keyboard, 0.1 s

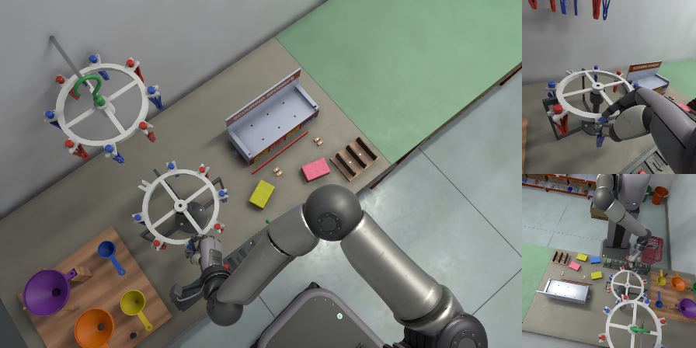R -162 932 104, -62 76 18, 26 -2 97, 3, tips 14 28 105, 13 51 105, 5 37 58, -8 35 50. Base. Camera 1092, 0 96 29, 100 0 0

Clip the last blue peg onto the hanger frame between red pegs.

> thumb 0 -2 0 index 0 2 0
